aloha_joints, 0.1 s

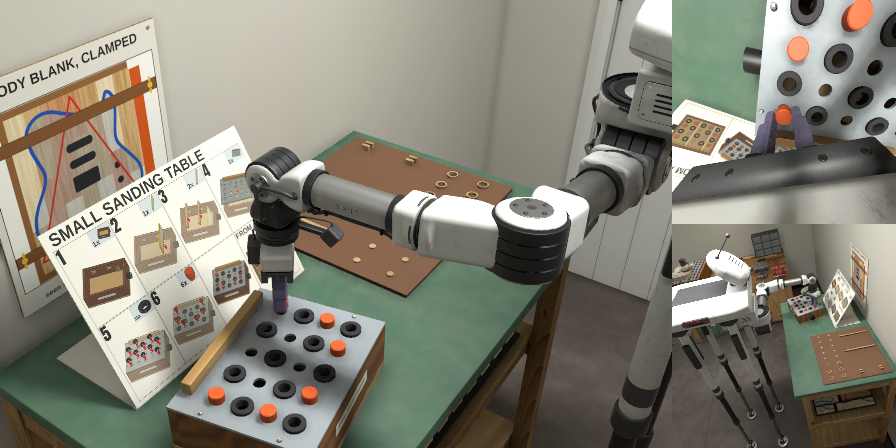R joints -91 96 92 91 84 87 144, 627 398 972, 0 1 -100, -59 81 0, 22. Torso joints 687. Base. Camera 19 1117 1758, 47 -68 -57, -82 -57 0
[-1.596, 1.682, 1.611, 1.592, 1.467, 1.525, 2.517, 0.20, 0.687, 0.000, 0.000, 0.000]

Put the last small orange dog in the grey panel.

[-1.596, 1.673, 1.621, 1.595, 1.477, 1.514, 2.515, 0.00, 0.687, 0.000, 0.000, 0.000]
